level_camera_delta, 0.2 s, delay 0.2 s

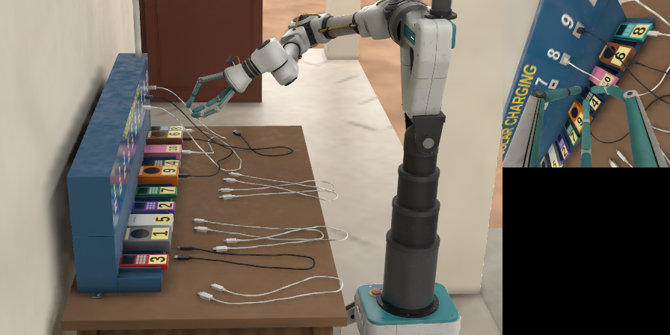R -171 849 2357, -80 60 1, 60 80 -1, 23, tips 0 -18 200, 16 9 200, -16 9 199. Base. Camera 1052, 0 40 91, 100 0 0

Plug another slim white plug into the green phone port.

R534527393499507500501t500500500i500500500m500500500 B500500500
